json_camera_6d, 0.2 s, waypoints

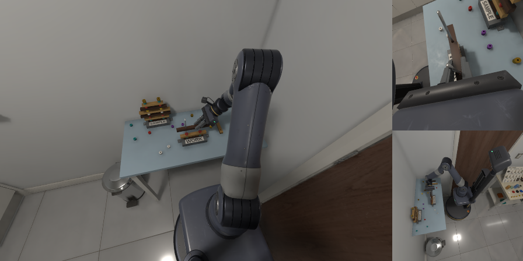R 5 -27 777, -69 55 47, -22 -78 59, 19. Base. Head -14 53. Camera 719, 0 -61 -79
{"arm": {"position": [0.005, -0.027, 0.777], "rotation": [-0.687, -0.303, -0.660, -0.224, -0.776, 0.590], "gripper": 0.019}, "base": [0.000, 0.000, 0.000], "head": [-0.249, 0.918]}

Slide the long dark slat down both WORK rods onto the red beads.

{"arm": {"position": [0.005, -0.007, 0.803], "rotation": [-0.690, -0.309, -0.655, -0.211, -0.779, 0.590], "gripper": 0.034}, "base": [0.000, 0.000, 0.001], "head": [-0.248, 0.918]}
